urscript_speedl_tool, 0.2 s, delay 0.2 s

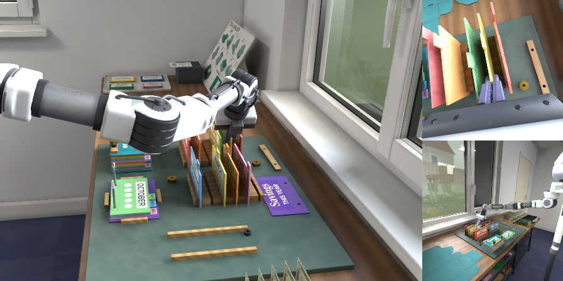R 62 535 1231, -9 87 49, 99 0 17, 3. Base. Camera 627, 1 40 92, 100 -2 0

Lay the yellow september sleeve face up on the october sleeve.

speedl(in_tool([0.098, -0.004, -0.191, 0.01, -0.01, 0.01]), a=5)
rq_move(255)
set_base([0.000, 0.000, 0.00])
